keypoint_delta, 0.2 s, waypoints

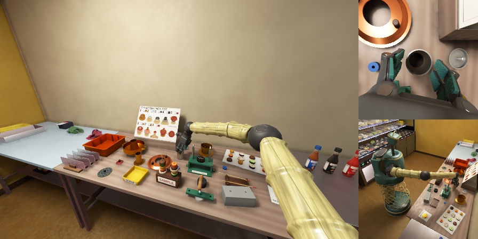R 18 561 869, -27 94 20, 57 -1 82, 73. Base. Camera 1452, 0 32 95, 100 0 0

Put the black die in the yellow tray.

R510456493511503493501500499 B500500500
